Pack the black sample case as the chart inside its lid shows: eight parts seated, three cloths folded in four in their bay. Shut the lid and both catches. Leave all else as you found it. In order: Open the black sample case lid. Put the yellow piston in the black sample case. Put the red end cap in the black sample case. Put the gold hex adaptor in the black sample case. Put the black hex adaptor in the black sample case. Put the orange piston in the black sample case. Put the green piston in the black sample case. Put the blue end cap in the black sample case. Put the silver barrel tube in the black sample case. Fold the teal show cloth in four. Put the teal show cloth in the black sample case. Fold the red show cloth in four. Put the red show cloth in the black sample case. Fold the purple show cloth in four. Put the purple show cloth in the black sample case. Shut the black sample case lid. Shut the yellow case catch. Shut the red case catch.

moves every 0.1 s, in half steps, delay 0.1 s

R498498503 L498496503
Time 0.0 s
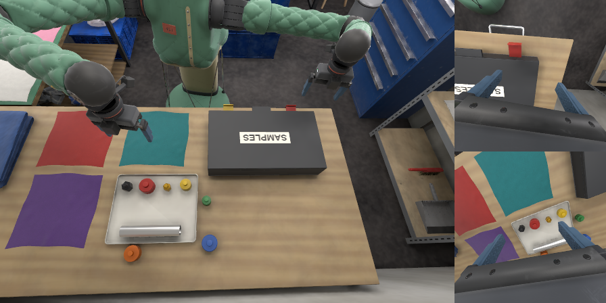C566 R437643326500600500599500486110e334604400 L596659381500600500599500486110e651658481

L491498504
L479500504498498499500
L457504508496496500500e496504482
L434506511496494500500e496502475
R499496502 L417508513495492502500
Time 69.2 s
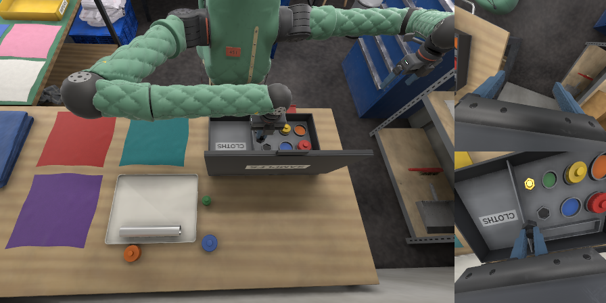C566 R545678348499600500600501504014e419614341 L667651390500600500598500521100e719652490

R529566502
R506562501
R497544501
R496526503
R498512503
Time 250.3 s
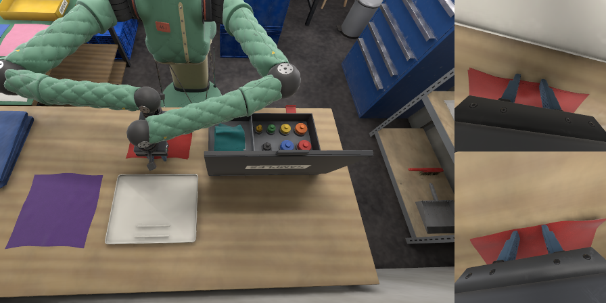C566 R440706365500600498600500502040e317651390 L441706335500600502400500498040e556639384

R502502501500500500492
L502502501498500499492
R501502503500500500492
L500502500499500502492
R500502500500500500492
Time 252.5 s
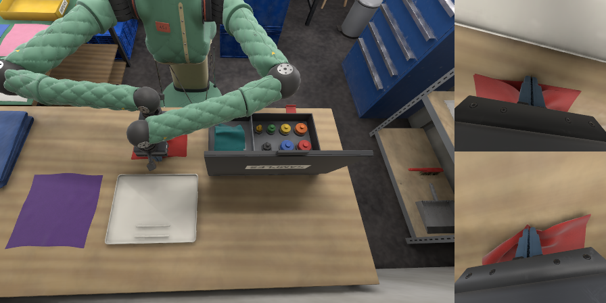C566 R440706365500600498600500502002e317651390 L441706335500600503400500498001e556639384

R502450505 L502448501e495480502
R500442504e505474498 L502440501
R501438503e508470498 L500432500
R502436501e508472498 L500432500
R503440504502500501500e508478498 L500434500
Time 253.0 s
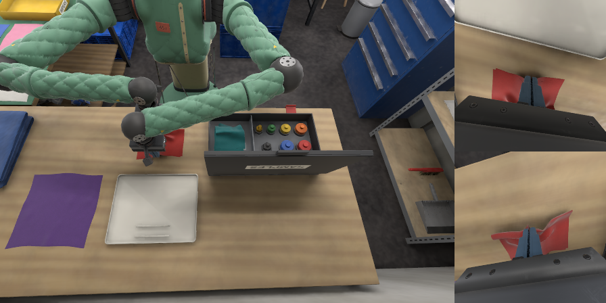C566 R440693365500600497600500502002e317644391 L441694335500600502400500498001e556632385

R501434503e507472499 L503432499
R507436504 L506434501
R515438506 L515434502
R532454509 L532450504
R548468509 L547466506
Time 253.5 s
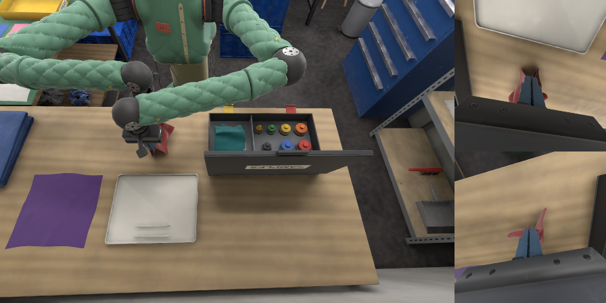C566 R441678365500600498600500502002e319636391 L442678335500600502400500498001e557625387

R560484508 L559480506e542500519
R563496510 L562488507e546502521
R565500511 L564494508e547506522
R562498512 L561496509
R562498512 L562496507
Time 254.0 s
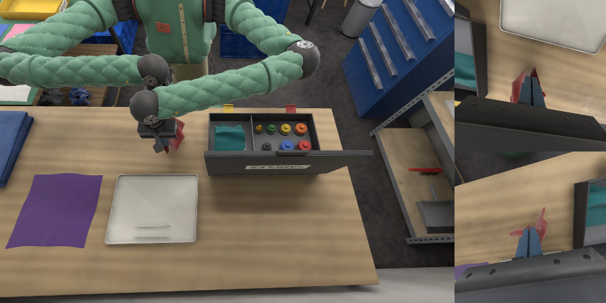C566 R455674367500600498600500502002e332633385 L456674337500600502400500498001e568623393

R559500510 L558496507
R551500508 L551496508
R541500509 L542496507
R527500508e528502491 L528494504
R516500504 L515494502
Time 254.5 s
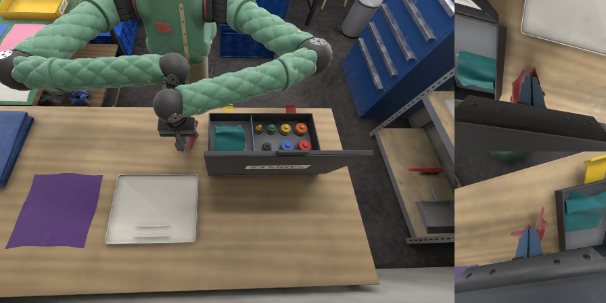C566 R469674369500600498600500502002e345632380 L470674338500600502400500498001e580626399

R507498504
L500496500
hold
hold
hold
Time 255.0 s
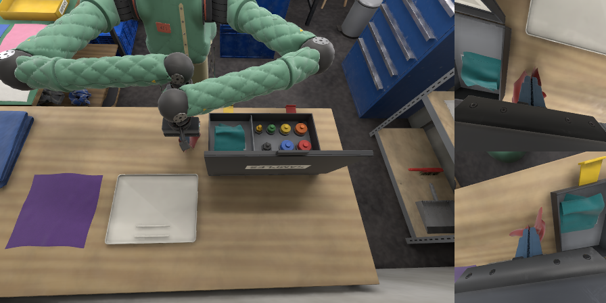C566 R472674369500600498600500502002e347631380 L472674339500600503400500498001e582626400

hold
hold
hold
hold
hold
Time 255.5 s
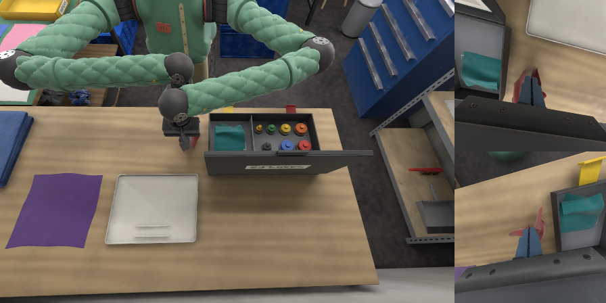C566 R472674369500600498600500502002e347631380 L473674339500600503400500498001e582626400

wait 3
R504500505499500502500 L503496502497500501500
R511500504 L511498501496500503500
R524502507497500505500 L523498504496500507500e521512512
R531504506496500507500 L532500504495500509500e532512520
R537504507495500509500 L536500504495498509500
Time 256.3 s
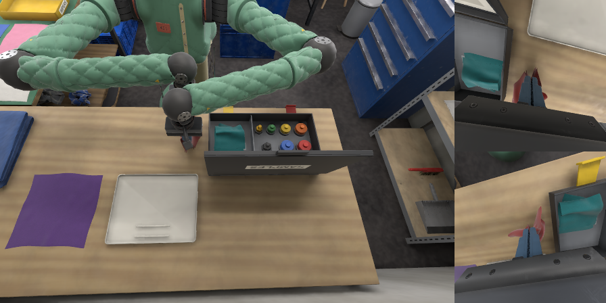C566 R474674369498600497600502502002e351630379 L475675339498600501400498498001e585627402

R538506505497500510500 L539502504494498510500
R540506506497500510500 L537502503494500510500
R540506506495500509500 L539502504494500510500
R540504506494500510500 L539502504495500509500
R537504507494498510500 L539502504495500509500
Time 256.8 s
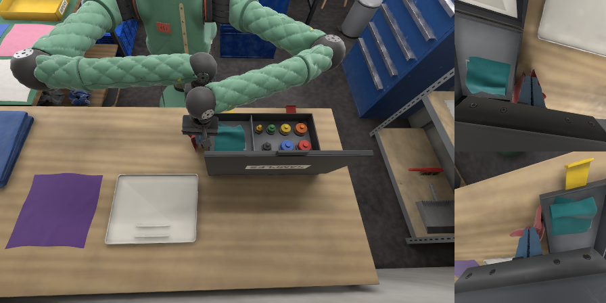C566 R485676370490599493599510502002e365626376 L485676340489599497401489498001e596631410

R540506506495498509500 L539504504495498509500e537518532
R538510505498500508500 L539506504495498509500
R538512505498500508500e559498497 L537506503498500508500
R539514504499500506500e558478503 L536510502498500508500
R539516504499500506500e561466507 L538512501499500506500
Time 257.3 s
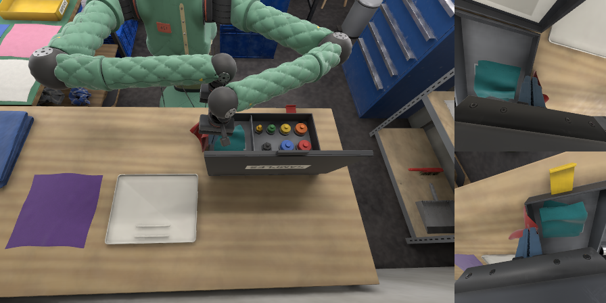C566 R495678371482598489598519502002e379624376 L496678341482598493402482498001e606635419

R537516503499500506500e562480505 L537514503499500506500
R536516504499500506500 L536514502499500506500
R535516503502500505500 L536514502499500506500
R535516503502500505500 L536512502499500506500
R533516502499500506500 L534512501499500506500
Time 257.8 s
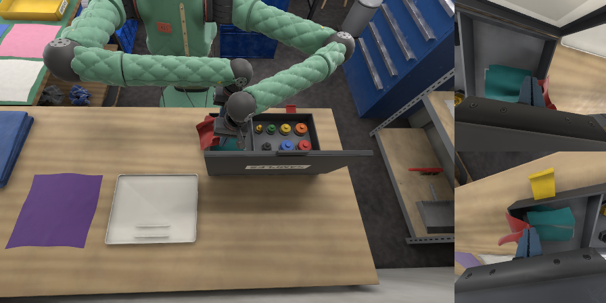C566 R505682371476596489597524502002e392618377 L506683341476597493403476498001e614640427

R526512503 L522510501
R516508504501500503500 L515506502
R505502503
R501498503500500500500 L499496502500500500500
hold
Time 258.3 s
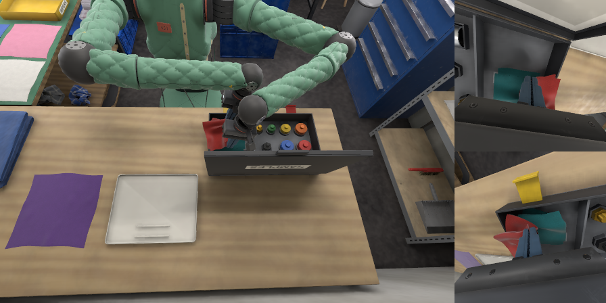C566 R511685371473596489596528502002e400620377 L512686341473596493404473498001e617643432

hold
hold
hold
hold
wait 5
R501502503 L502500501499498502500
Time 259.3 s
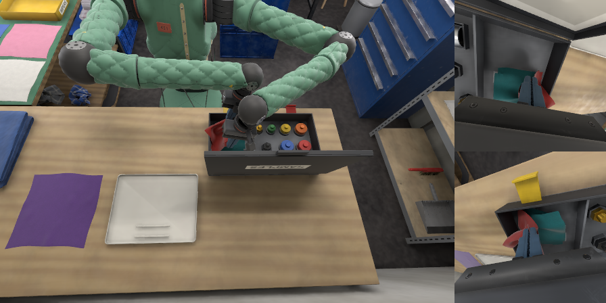C566 R511685371473596488596528502002e400620377 L512685341473596493404473498001e617643432

R508506502 L507504499
R517512503501500503500 L518512501499500502500
R523516504 L524516502
R528520504501500503500 L529520502500500504500
R529522502501500503500 L527520501
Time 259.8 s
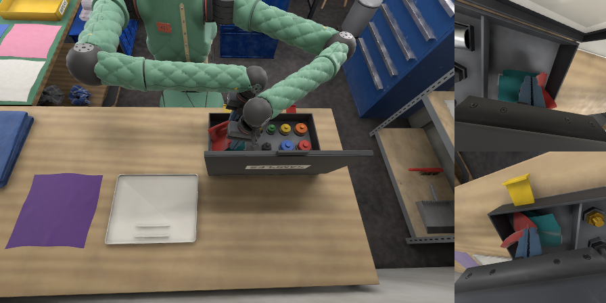C566 R516689371472595489596529502002e405621377 L516689341472596493404472498001e619645434

R528524504e544518504 L527522501e513512514
R526526503499500502500 L527524501499500502500
R523524504499500502500 L524524502
R521526503 L522524501
R520522502 L519522499
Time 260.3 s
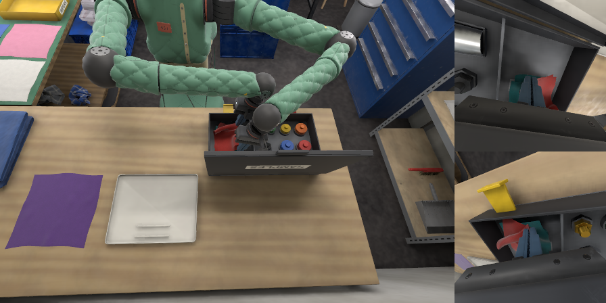C566 R523696372469595489595531502002e413624378 L523696341469595493405469498001e623648440

R515520502 L515518502
R508512502 L508510502
R503506502 L503504502
R501500503 L500500500
hold
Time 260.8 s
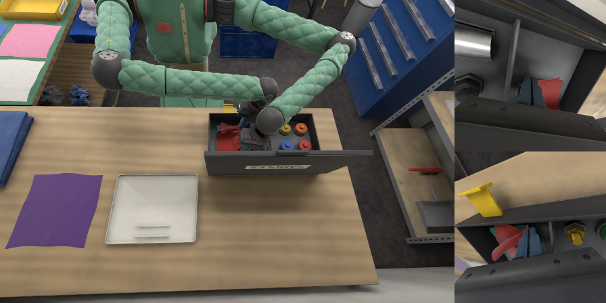C566 R526700371470595489595531502002e417628378 L527700341470595493405469498001e624650442

hold
hold
L499496502500500500518
hold
hold
hold
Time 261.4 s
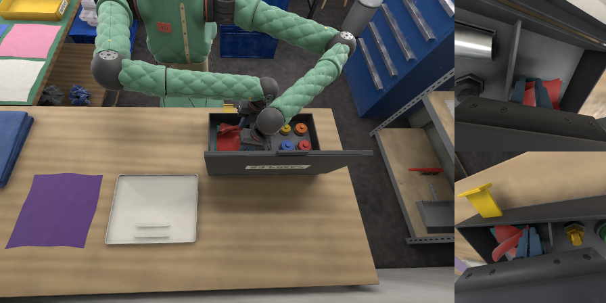C566 R526700372470595489595531502002e417628378 L527700341469595493405469498019e624650442

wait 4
L496496503
hold
hold
L497496501
hold
hold
Le497488496
Le496474495
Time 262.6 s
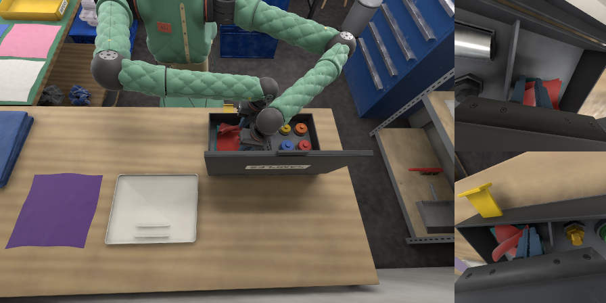C566 R526700372470595489595531502002e417628378 L526700341469595493405469498019e624650442

Le494466494
Le494468494
Le495466497
Le492468493
Le492470493
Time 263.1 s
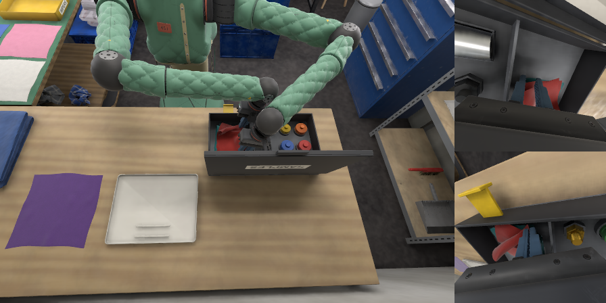C566 R526700372470595489595531502002e417628378 L526700341469595493405469498019e624641442

Le492470493
Le493468496
Le491466495
Le487466490
Le487466490
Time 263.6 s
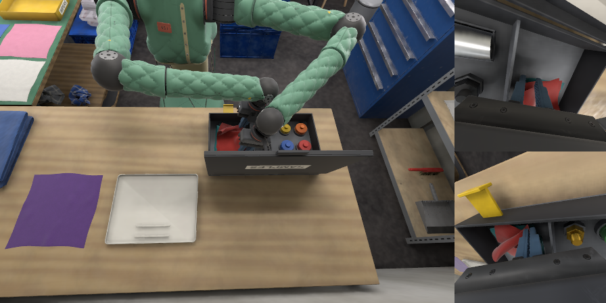C566 R526700372470595489595531502002e417628378 L526700341469595493405469498019e622631442

Le488466493
L501494503499500497500
L501492503499500493500
L503488502500500484500e483478481
L506478501501500478500e473456475
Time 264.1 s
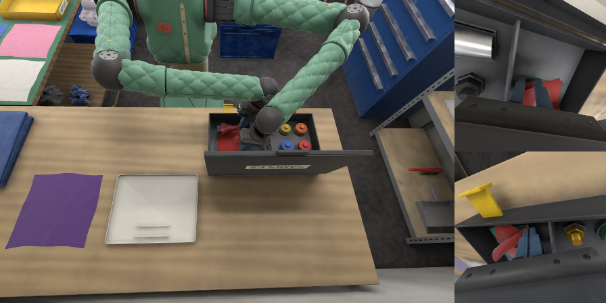C566 R526700372470595489595531502002e417628378 L527699341473596493404472498019e620624442

L503460502500500479500e477464480
L503446502500500484500e485478487
R499498502498502499500 L499444502500500488500
R501498503499506497500 L494440499497500489500
R498498503499512493500 L486442497496498491500
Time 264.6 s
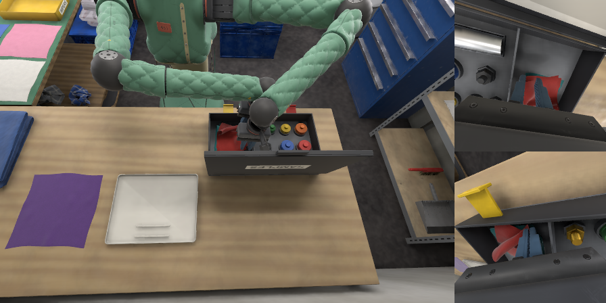C566 R526700372470595489595530500002e417628378 L528687341488599492401488498019e616613440

R498498503500518488500 L481444494496498491500e478472483
R496498503499522486500 L479452493496500491500e476472482
R499498502499524486500 L482460495495500493500e479478484
R499496502499526486500 L488472498496500495500
R503498504499524486500 L493482501
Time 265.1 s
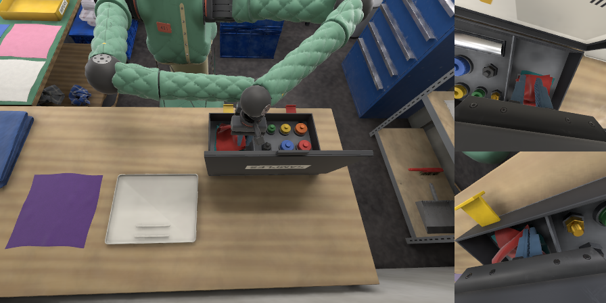C566 R526700372478597493597520484002e413630377 L524677339494599488400494498019e612607438

R499498502500524484500
R499498502498524483500 L497494501
R496496503497524485500e482512495
R498496503499524486500
R499496502500520488500
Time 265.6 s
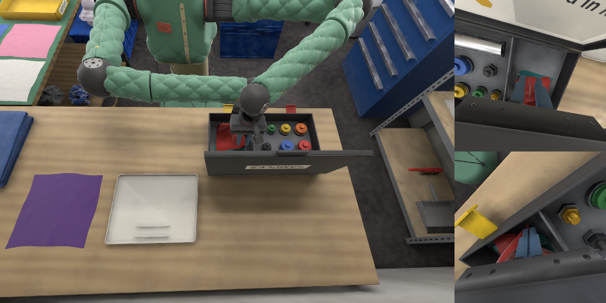C566 R526700372490599495593507463002e406632375 L523676339495599488400494498019e611606438

R501498503500518488500
R501498503499512493500
R497498501498508495500
hold
hold
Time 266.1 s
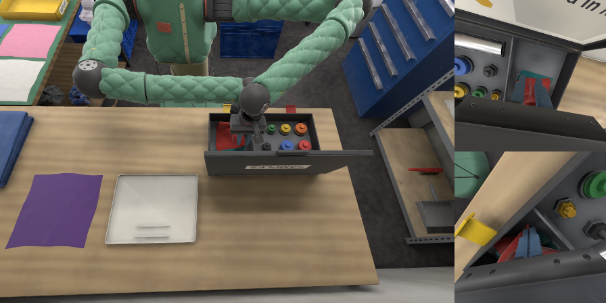C566 R526700372497600495588500452002e402634375 L523676339495599488400494498019e611606438

hold
hold
hold
R496496503
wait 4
R499496502499496502500 L494500503501500498500
R499496502497490505500 L485504506502500497500
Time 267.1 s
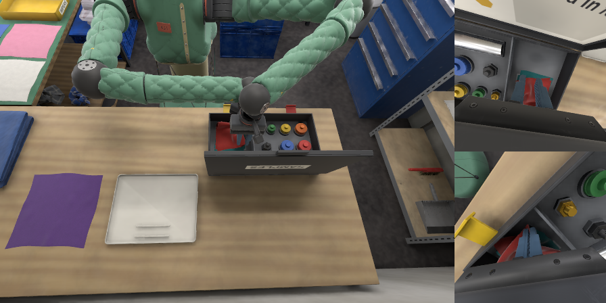C566 R526700372497600495588500452002e402634374 L523676339495599488400494498019e611606438

R498496503492484509500 L474510506506500494500
R496498503490476513500 L464516507508500491500
R496496503488472516500 L457522510510500490500e455488449
R499496502488470516500 L456524512512500491500e454490451
R499496502488470516500e537478512 L461524512512500491500e455498449
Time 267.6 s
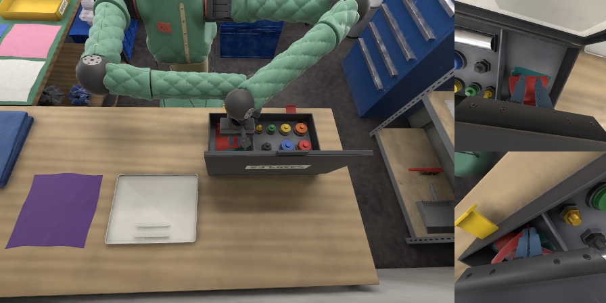C566 R526700372488598486595507469002e406630376 L516680340501600495400501498019e605603431

R499496502488470516500 L463530516515500490500e457502450
R499494502488470516500 L467532518518500492500e458506451
R499496502488472516500 L473534519519498495500e464514454
R500494500489474515500 L479530518516498495500e470516460
R501496503491480511500 L484524516514498496500e475514467
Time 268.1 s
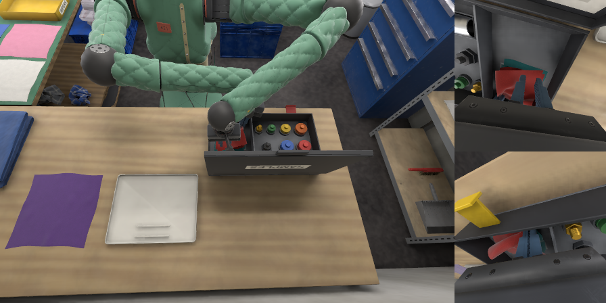C566 R526700372479594472598520494002e413623379 L508689344508599510400508498019e595602421

R498496503494486506500 L489516512509500496500
R499496502495492504500 L492508509506500497500
L495500504
R499496502500498500500
hold
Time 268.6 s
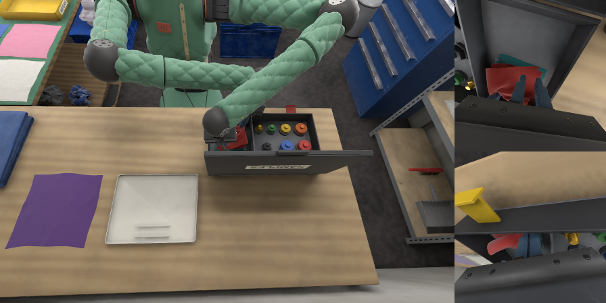C566 R527700372477592467597524501002e416620380 L506693346510598516401511498019e592603417

R496498503500500500500
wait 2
R499496502
L498498503
L497498510504500500500
L496500519509498500500
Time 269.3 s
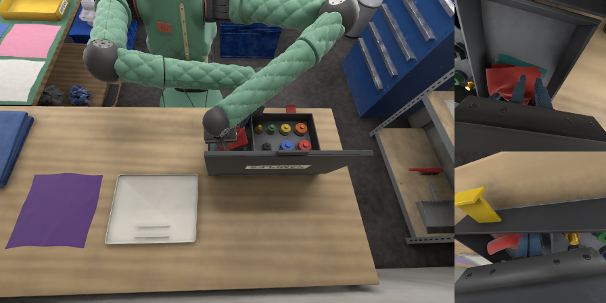C566 R526700372478592467597524502002e416620380 L506693346510598516401511498019e592603417

L494500531516498500500
L494502543521498500500e495514488
L495504550527498501500e494518485
L496504553530496501500e494518485
L494504552532496500500
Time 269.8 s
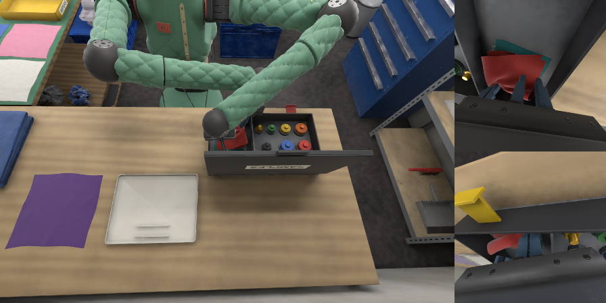C566 R526700372478592467597524502002e416620380 L505694354509595530401510498019e592604416

L495502550532498500500
L494504547531498502500
L495508545530496501500e491528479
L497512537525496500500e490524481
L499512527519498499500
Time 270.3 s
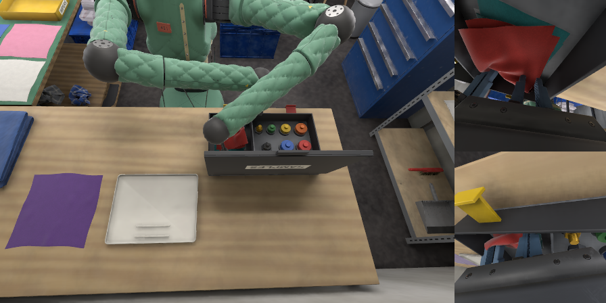C566 R526700372478592467597524502002e416620380 L504696367508583556401510498019e591609413

L499510518513498501500
L498506512
L499500506503500499500
hold
hold
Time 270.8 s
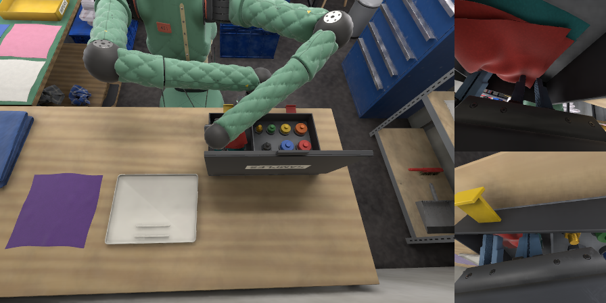C566 R526700372478592467597524502002e416620380 L504699371507576564401510498019e591612412

hold
R499496502500500500518
hold
hold
hold
hold
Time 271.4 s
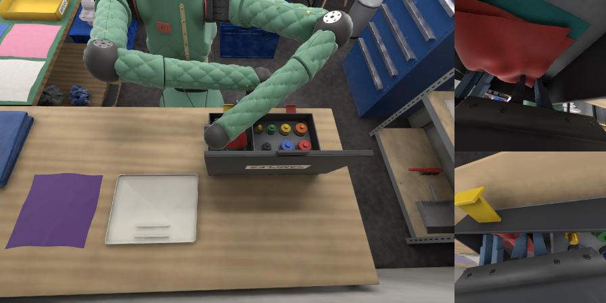C566 R526700372477592467597524502020e416620380 L504699371507576564401511498019e591612412

hold
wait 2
R499494502500500496500
R500488500503500490500
R500472500507500483500
R502454501509502480500
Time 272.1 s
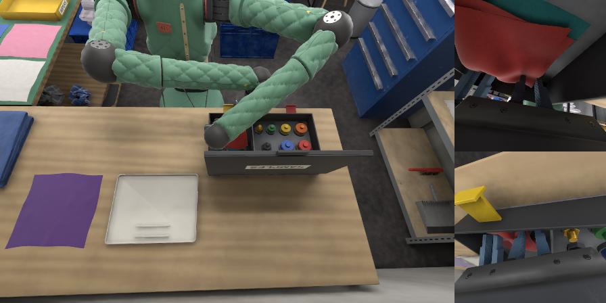C566 R527698372482593468598520502020e414620380 L504699371507576564401511498019e591611412

R498440503509502484500
R493434508508500491500 L497494501
R486434517508500491500e473488499 L499488497497500501500
R477440524509502491500 L499478493495500502500
R476448523509502491500 L500468479486502501500
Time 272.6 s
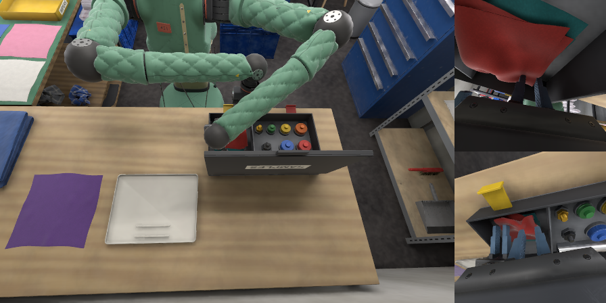C566 R525683374493597476600508502020e405618378 L504698370507577564401510498019e591611412

R479460520506500494500 L500460468477502501500e498480508
R485472514505500496500 L501460462469502501500e500476512
R491480511 L504464461467502502500e504480514
L504468461467504502500e508486514
R498496503 L504466461467504502500e508488514
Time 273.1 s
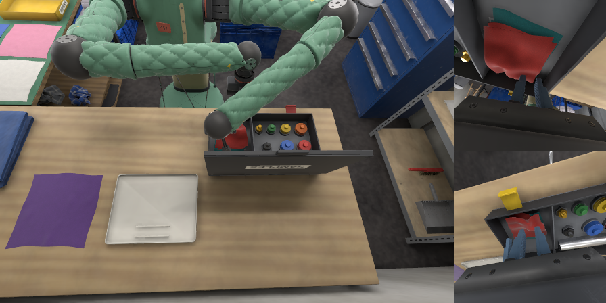C566 R521676378497598480600504502020e398616378 L505689361507589544400509498019e593605417

L501464462469502503500e508490514
L503464463468502505500e513492519
L503464463467502506500e514494519
L504462464469500506500
L504466468474500506500
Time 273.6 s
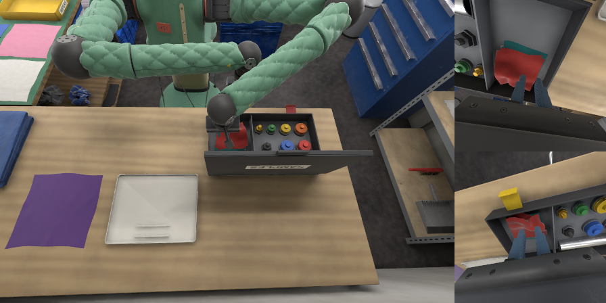C566 R521676378496598480600504502020e398616378 L506680350503599516400504498019e596600423

L501474473479502504500
L498480483485502503500
L499486490492500502500
L499492497495500502500
hold
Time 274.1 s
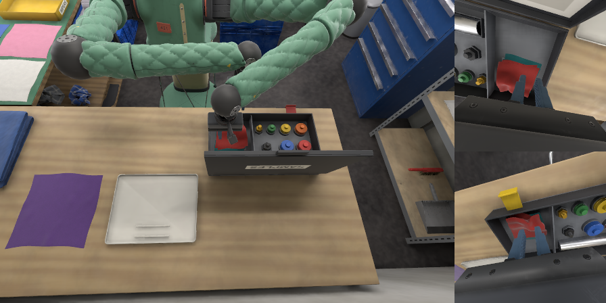C566 R521676378496598480600504502020e398616378 L507675345500600502400500498019e599600427

hold
hold
R482496499501496498528 L502504505500500500540
R464496498503494499500 L509512509500500500540
R434494495504488500500 L516524516500500500540e512516502
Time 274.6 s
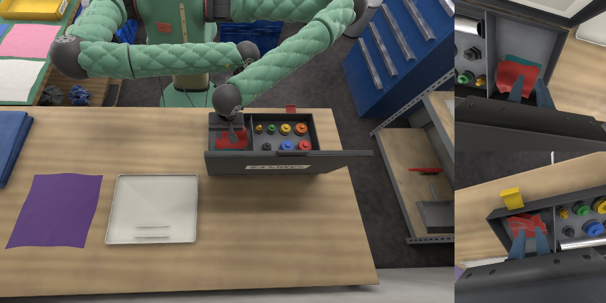C566 R519676377497598481600504504023e396616378 L508677345500600501400500498036e600600427

R409494495504484500500 L523534520e518520508
R394492493507480499500 L526540524498500499500e524526511
R389492493507480499500 L526546524e527530513
R388492492507480499500 L523548520498500499500
R386494491506478501500e390524512 L519552515
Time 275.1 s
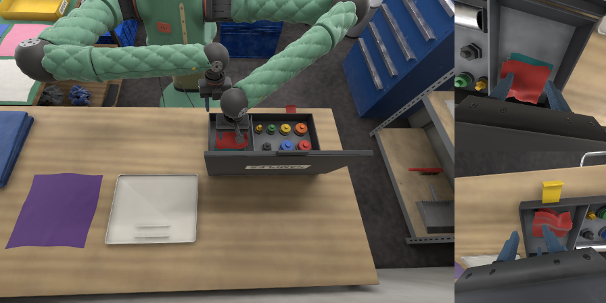C566 R495675375500599486598503519048e372619377 L514687350500600501400500498065e606604431

R389494490508478502500e392522517 L510552510
R386492491509480500500e392526522 L504554509
R387494489507480499500e394530525 L500540504
R388494483506478501500e398530530 L501524503e504536484
R392496476505478503500e406530532 L501514503e507540488
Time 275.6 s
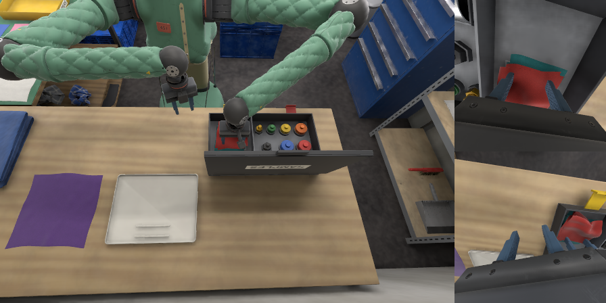C566 R466674372503600492593501538048e341624383 L516700352501600501400501498065e608610431

R391498466505476503500e409530536 L501512503e507538488
R395502457503476502500e416530535 L497508501e498520487
R398502452502476501500e426532534 L497508501
R401506447502476501500e436530533 L497504501
R404504442501476503500 L499502502
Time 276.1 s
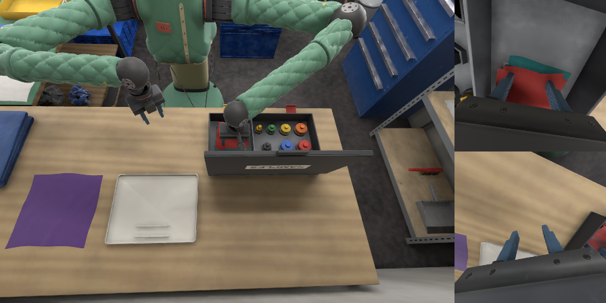C566 R439674361503600496582500557048e317630393 L516703352500600500400500498065e610616431

R404506439501476503500 L500500500
R405506440501476503500 L499498497497500501500
R404506442500476500500 L499498493
R404504442499476502500e461516529 L500498488
R405504440501476503500e468516524 L499496486498500499500
